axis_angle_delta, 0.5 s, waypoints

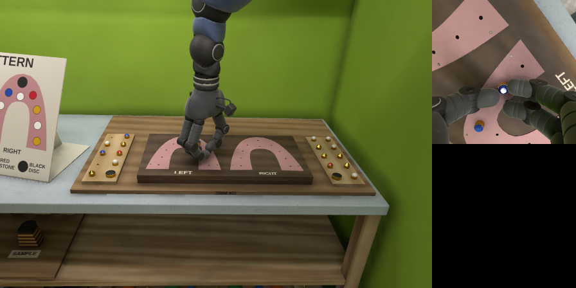R 713 -132 50, 1 0 -100, -94 35 -1, 5, tips 0 -16 159, 15 13 161, -15 10 160. Base. Camera 10 -442 484, 82 33 -47, 39 -92 4

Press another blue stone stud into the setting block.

position: 0.0 0.0 -0.4; gripper: 0.0; thumb: 0.0 1.3 -0.7; index: 0.0 -1.2 -0.7; middle: 0.0 -0.9 -0.5
base: 0.0 0.0 0.0
